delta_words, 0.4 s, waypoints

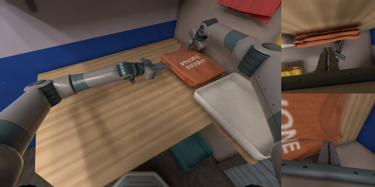R 356 479 829, 1 80 60, -41 -54 73, 4. L 143 445 575, 84 26 47, -49 -1 87, 5. Base. Head 0 50. Camera 1346, 0 77 64, 100 0 0

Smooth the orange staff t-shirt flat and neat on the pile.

R right 11 down 3 away 8 tipaway 1 tipright 1 open 3 L away 1 open 3 B500500500
